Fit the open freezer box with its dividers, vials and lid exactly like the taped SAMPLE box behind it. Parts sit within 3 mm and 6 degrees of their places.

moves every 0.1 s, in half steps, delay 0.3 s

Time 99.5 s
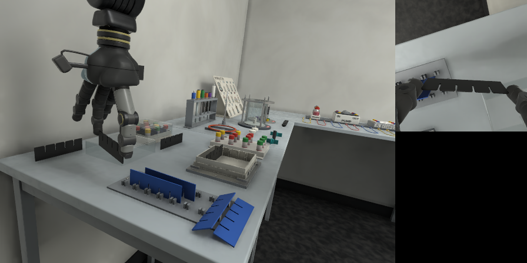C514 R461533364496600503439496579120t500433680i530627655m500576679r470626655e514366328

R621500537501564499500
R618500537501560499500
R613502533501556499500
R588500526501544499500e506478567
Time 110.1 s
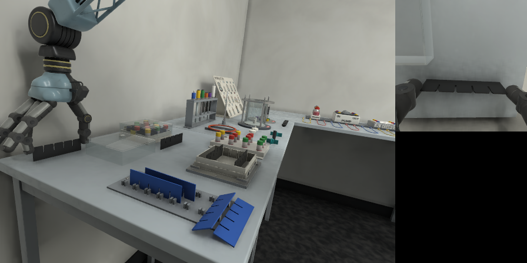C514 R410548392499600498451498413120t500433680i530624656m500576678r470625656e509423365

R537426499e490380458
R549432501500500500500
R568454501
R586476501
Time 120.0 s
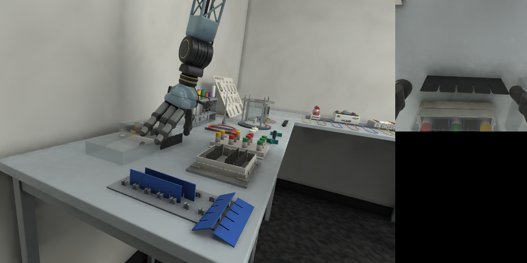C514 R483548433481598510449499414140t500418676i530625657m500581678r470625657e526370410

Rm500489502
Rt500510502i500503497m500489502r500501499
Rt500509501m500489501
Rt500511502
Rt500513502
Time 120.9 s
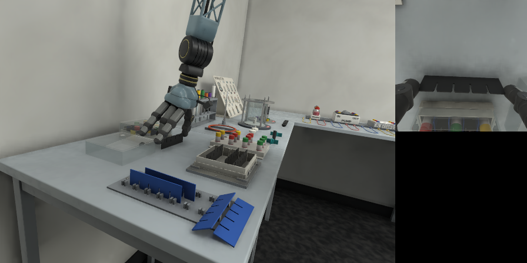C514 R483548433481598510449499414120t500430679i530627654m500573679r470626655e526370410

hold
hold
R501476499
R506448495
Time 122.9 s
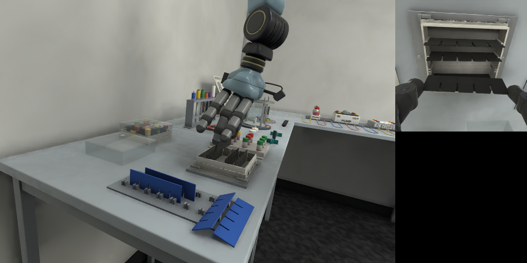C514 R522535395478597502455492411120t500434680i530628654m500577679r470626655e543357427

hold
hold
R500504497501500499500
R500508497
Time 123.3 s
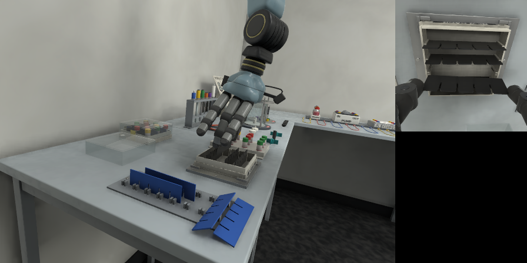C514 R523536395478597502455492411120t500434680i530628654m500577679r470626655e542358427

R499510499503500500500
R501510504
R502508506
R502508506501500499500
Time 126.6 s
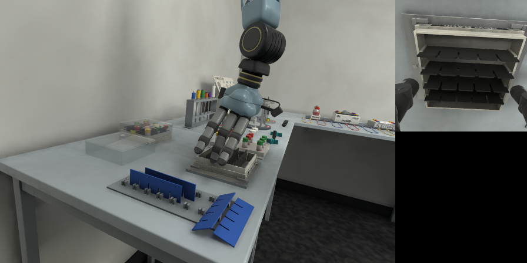C514 R522544395481598509455500411136t500423679i530624658m500582678r470626656e533364417

R443494430495560494500
R442500429493568493500e452490398
R450498438493568493500e461492409
R455498446493568495500e469494417
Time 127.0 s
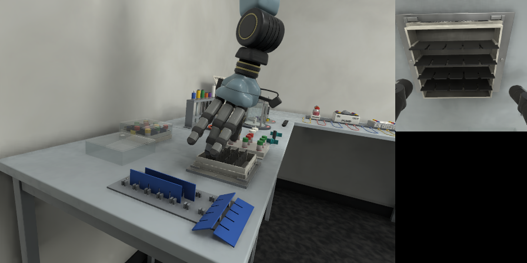C514 R517538388485598511439499421139t500418676i530624658m500580679r470625657e528358405

R458500449492566497500e476496431
R459502451490566498500e484502458
R455500446490572498500e492510488
R450500440489580499500e495518507
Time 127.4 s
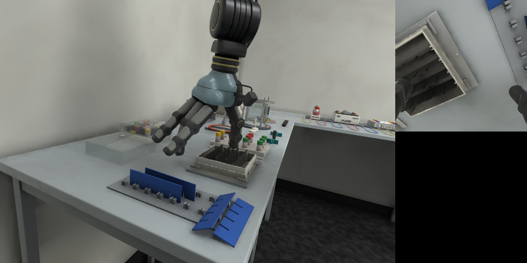C514 R508538377493599511412499453140t500418676i530624658m500580679r470625657e522357392

R446500433490582501500e497528524
R444498432490576504500e495526515
R452504441491560502500e490522495
R463512455494540502500e486520478
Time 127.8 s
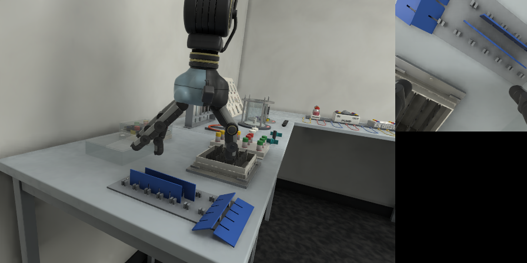C514 R499538365499600506400499503140t500418676i530624658m500580679r470625657e520359387

R478512472497522503500e488516481
R491508490
hold
hold
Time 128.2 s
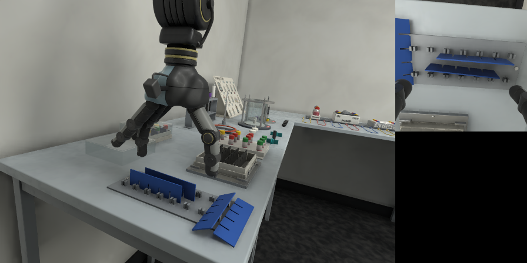C514 R488540352499600501412499547140t500418676i530624658m500580679r470625657e517365386

hold
R503514500
R503530500500502500500
R503534500
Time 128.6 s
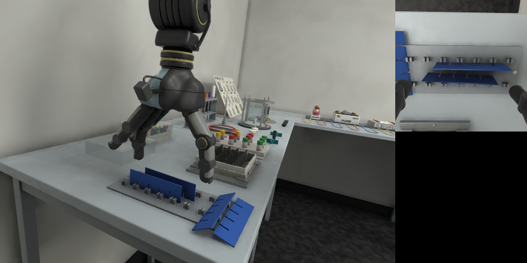C514 R487540352499600501413498549140t500418676i530624658m500580679r470625657e517365386

R499526499
R501514499
hold
R500500500
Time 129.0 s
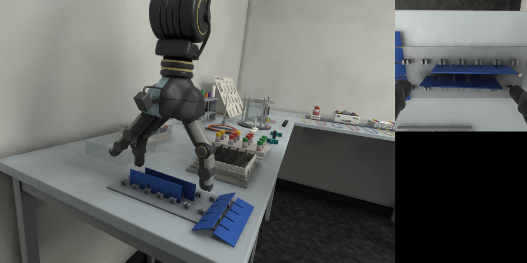C514 R488545352499600501413499549140t500418676i530624658m500580679r470625657e515370384

hold
hold
Rt500508502i500504497m500491502r500501499
Rt500512503m500489502
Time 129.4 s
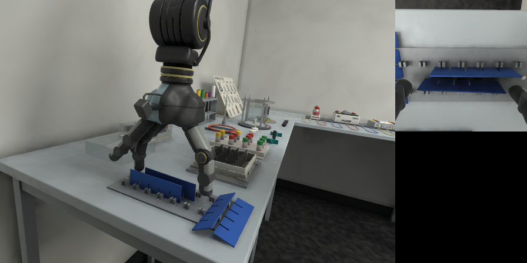C514 R488547352499600501413498549140t500418676i530624658m500580679r470625657e515370384

Rt500512503m500489503
Rt500509502i500501499m500489502r500501499
Rt500507501m500489502
Rt500508501
Rt500509501
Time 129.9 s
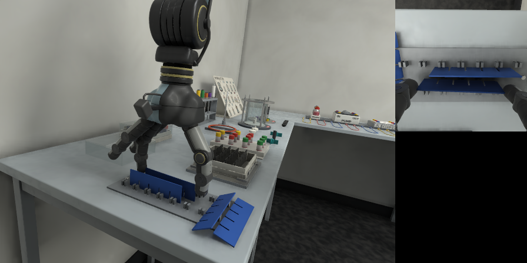C514 R488547352499600501413498549122t500427678i530626655m500572680r470626656e515370384

Rt500510501
Rt500512501
Rt500513502
hold
hold
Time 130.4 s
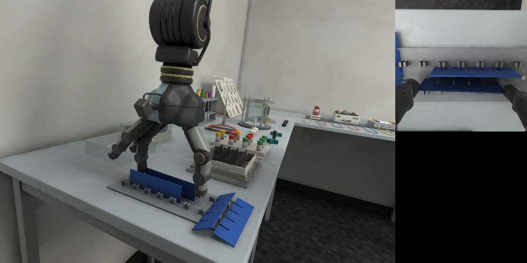C514 R488547352499600501413499549120t500428679i530626655m500572681r470626655e515370384

R501472501
R507446507
R528426529501498504500
R555432550e533412498
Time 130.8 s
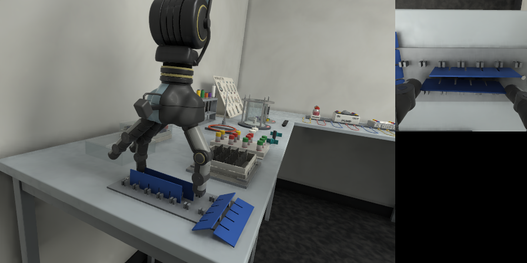C514 R488547352499600501413499549120t500431679i530626655m500574680r470626655e515370384

R565454558503498503500e526428487
R563482556501498501500e517460498
R561498553501496501500e519488539
R563498559503498503500e530498585
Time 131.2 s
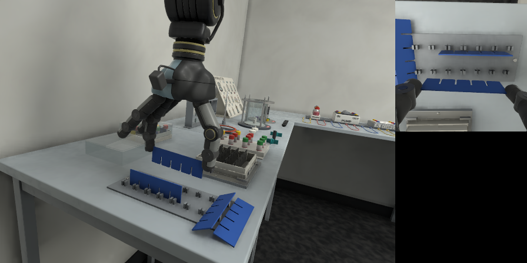C514 R493534357497600501413496548120t500431679i530626655m500574680r470626655e520356385

R573496567503498503500e539502601
R575494570503498503500e539496583
R569496562501498501500e537496569
R557500549501498501500e535502563
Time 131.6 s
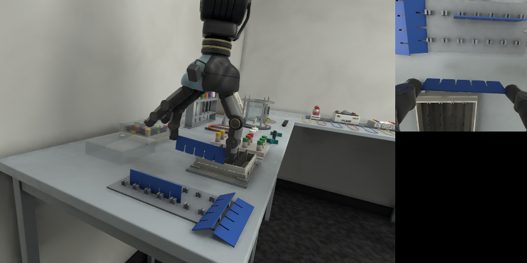C514 R507532370494600503412493547120t500431679i530626655m500574680r470626655e527351398

R536512532e520518549
R517522517e505526530
Re498518513
hold
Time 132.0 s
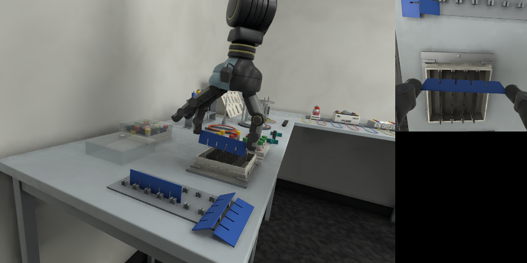C514 R520531382492600504411491545120t500431679i530626655m500574680r470626655e534352411

hold
hold
hold
R500502500
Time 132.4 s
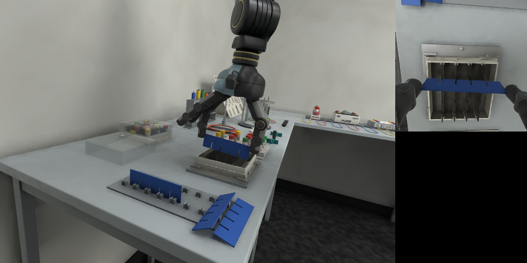C514 R521534383492600504411491545120t500431679i530626655m500574680r470626655e534355413

R499502499500498500500
R499504499
R499508499
R500512500
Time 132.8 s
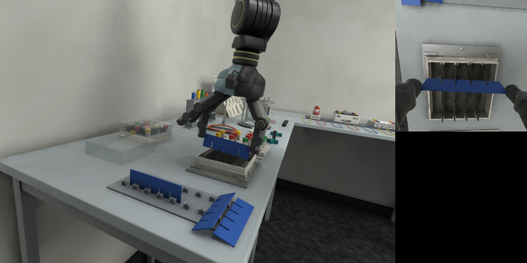C514 R521534383492600504411491545120t500431679i530626655m500574680r470626655e534355413

R500512500
R499512501
R499512501
R500510500
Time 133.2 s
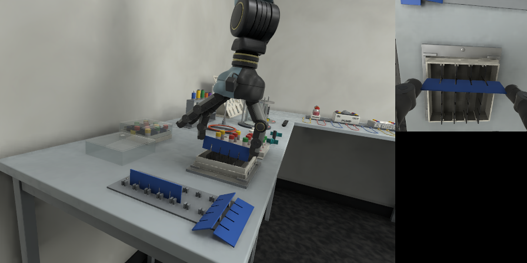C514 R521536383492600504411491544120t500431679i530626655m500574680r470626655e533357413

R503508500
R503508500499500496500
R501510501496500493500
R494510500495500491500
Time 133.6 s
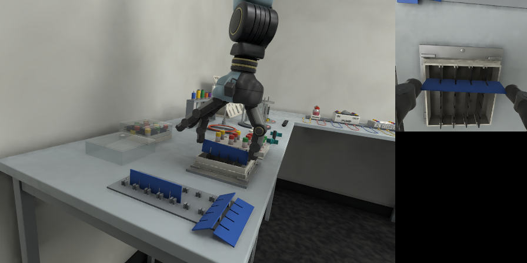C514 R521538383492600504411492544120t500431679i530626655m500574680r470626655e532359414

R493508501496500493500
R494508502498500494500
R497508503
R499510501
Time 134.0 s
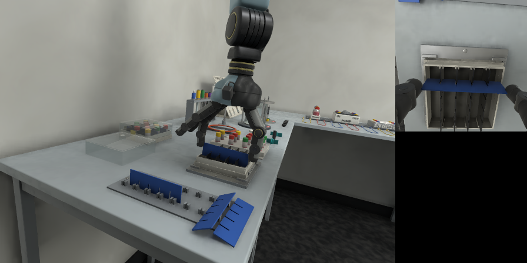C514 R521540383496600502411496545120t500432680i530626655m500575680r470626655e530359409

R501512501
R500512500
R500512500
R500510500
